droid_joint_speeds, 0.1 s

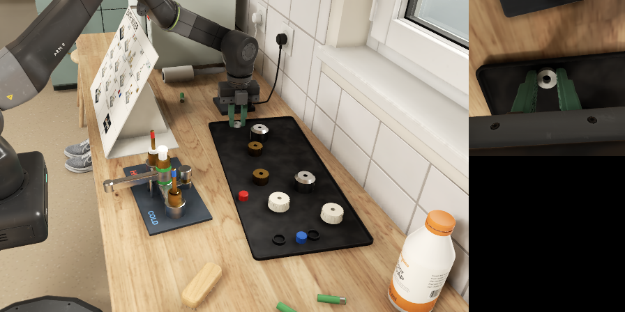R joints -19 62 56 0 61 -64, 698 148 17, 0 0 -100, 99 -12 0, 22. Torso joints 542. Base. Camera 299 -918 670, 29 78 -56, 95 -32 4

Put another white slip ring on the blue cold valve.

[0.02, -0.16, 0.04, 0.00, 0.13, 0.07, 1.00, -0.001, 0.000, 0.000, 0.00]
